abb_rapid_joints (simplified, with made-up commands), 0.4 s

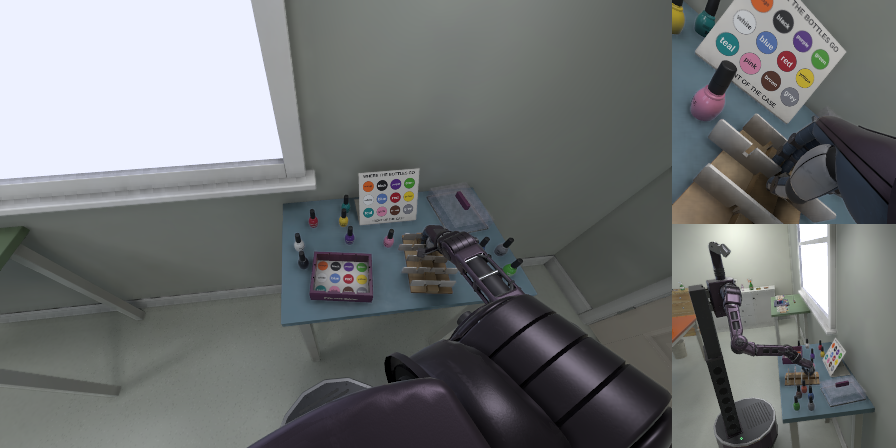R joints -17 40 12 86 24 -38 26, 370 -481 38, 8 -4 -100, 87 -48 9, 10, tips 12 28 105, 20 51 106, 5 51 106, -8 33 56, -18 33 50. Torso joints 805. Base. Camera 116 -37 718, 54 -27 -80, -46 -89 0
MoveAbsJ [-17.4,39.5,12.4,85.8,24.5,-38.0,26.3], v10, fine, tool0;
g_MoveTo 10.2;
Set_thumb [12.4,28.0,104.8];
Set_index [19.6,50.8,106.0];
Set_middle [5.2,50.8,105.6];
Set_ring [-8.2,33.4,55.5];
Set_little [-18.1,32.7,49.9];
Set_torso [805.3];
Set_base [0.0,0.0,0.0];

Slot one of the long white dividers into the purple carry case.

MoveAbsJ [-17.6,39.7,12.6,86.2,24.6,-38.4,26.4], v10, fine, tool0;
g_MoveTo 0.0;
Set_thumb [12.4,36.1,104.8];
Set_index [19.5,42.1,105.9];
Set_middle [5.2,42.9,105.5];
Set_ring [-8.2,33.4,55.7];
Set_little [-18.0,32.7,49.9];
